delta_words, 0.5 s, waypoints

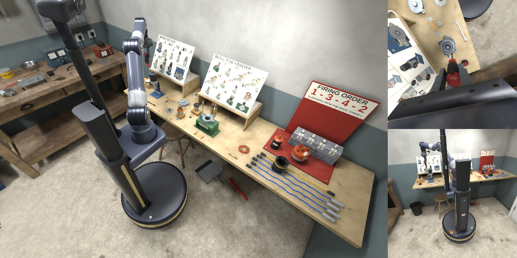R -357 596 1322, -1 100 0, -76 -1 -65, 31. Base. Camera 1771, 0 73 69, 100 0 0

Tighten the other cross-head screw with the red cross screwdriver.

R right 0 ccw 57 close 9 B500500500
